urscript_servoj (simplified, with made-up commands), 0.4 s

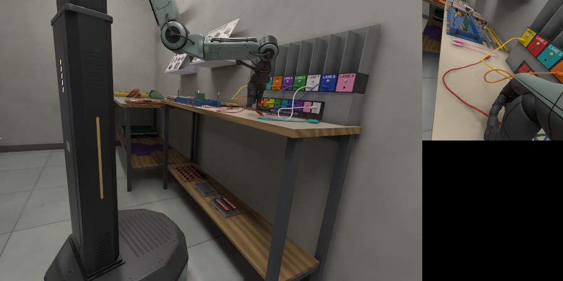R joints 52 16 76 38 -96 -82, 456 -281 880, -7 9 -99, 82 57 0, 0, tips 22 47 129, 25 62 131, 8 54 76, -14 51 67. Torso joints 792. Base. Camera -312 -827 934, 69 69 -23, 72 -69 7
servoj([0.9121, 0.2844, 1.3342, 0.6550, -1.6729, -1.4347])
rq_move(255)
set_thumb([0.022, 0.047, 0.129])
set_index([0.025, 0.062, 0.131])
set_middle([0.008, 0.054, 0.076])
set_ring([-0.014, 0.051, 0.067])
set_torso([0.792])
set_base([0.000, 0.000, 0.0000])

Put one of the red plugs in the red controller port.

servoj([0.9035, 0.2857, 1.2511, 0.6546, -1.6215, -1.4633])
rq_move(254)
set_thumb([0.024, 0.058, 0.122])
set_index([0.028, 0.051, 0.124])
set_ring([-0.014, 0.051, 0.068])
set_base([0.000, 0.000, 0.0002])
